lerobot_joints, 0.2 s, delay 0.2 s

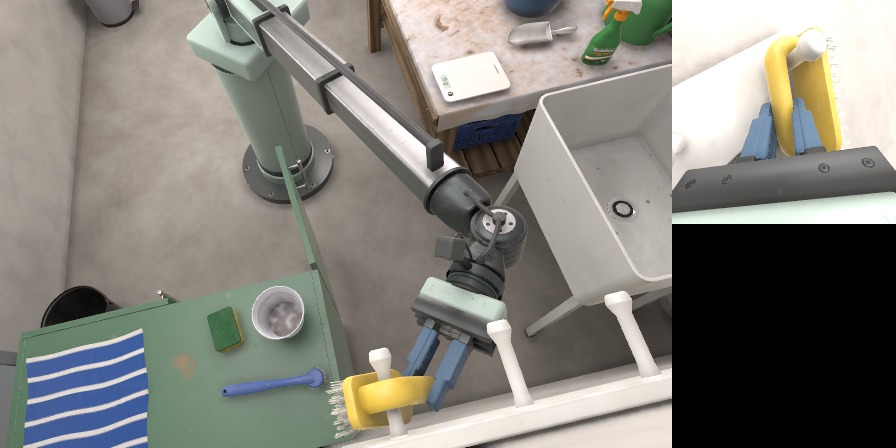R joints 27 105 321 321 -89 -61 -84, 1038 -720 863, 2 -99 11, -94 -5 -33, 22. Camera 1011 -761 1346, -30 30 -90, 84 54 -10
{"j1.pos": 27.1, "j2.pos": 104.6, "j3.pos": 321.1, "j4.pos": 321.1, "j5.pos": -89.2, "j6.pos": -61.2, "j7.pos": -83.9, "grip.pos": 23}

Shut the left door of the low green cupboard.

{"j1.pos": 27.1, "j2.pos": 104.6, "j3.pos": 321.0, "j4.pos": 321.0, "j5.pos": -89.1, "j6.pos": -61.3, "j7.pos": -83.9, "grip.pos": 44}
